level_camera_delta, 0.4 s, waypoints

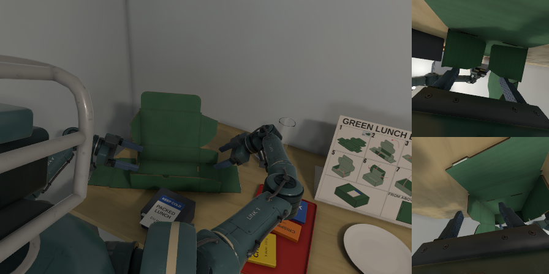R 115 659 776, -67 70 23, -23 10 -97, 80. L -174 642 724, 95 31 3, -3 -1 100, 89. Base. Camera 719, 6 59 80, 100 -9 0

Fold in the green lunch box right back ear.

R472521508492517515500 L499521499499500504502 B500500500
